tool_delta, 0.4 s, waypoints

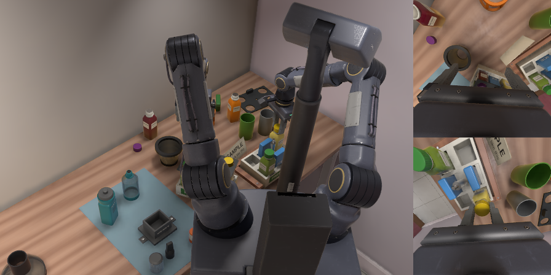R 313 1188 1331, 0 100 0, -44 0 90, 33. L -2 1130 1304, 0 100 0, 100 0 -4, 110. Base. Camera 2092, 2 68 73, 100 -4 0

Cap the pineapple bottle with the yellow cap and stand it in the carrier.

R500500505500500523495 L500500500500500500500 B500500500
